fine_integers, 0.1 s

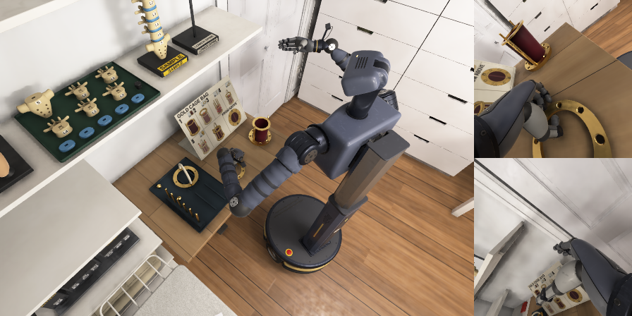R 600 -123 1273, 1 100 -4, 100 -1 -9, 96, tips 15 -12 123, 21 106 124, 4 106 125, -13 107 122, -28 104 102. L 386 306 816, 0 0 -100, -43 90 0, 18, tips 17 -24 106, 17 -69 107, 6 -43 74, -10 -40 66, -21 -39 60. Base. Camera -313 752 2058, 48 -30 -82, -53 -85 0
60036,-12340,127274,-12844,-11682,-11351,9600,1494,-1204,12306,2111,10565,12424,395,10633,12532,-1255,10668,12163,-2814,10436,10223,38620,30638,81561,-6888,30644,-18,1751,1692,-2391,10613,1699,-6944,10720,621,-4342,7384,-981,-4013,6602,-2112,-3935,5966,0,0,0

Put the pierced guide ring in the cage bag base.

60063,-12310,127269,-12845,-11681,-11349,9600,1492,-1200,12307,2112,10562,12425,393,10631,12533,-1256,10666,12164,-2815,10434,10224,38592,30692,81445,-6889,30658,22,1185,1778,-2817,10608,1729,-6616,10709,633,-4273,7419,-984,-4014,6609,-2086,-3937,5975,14,2,0
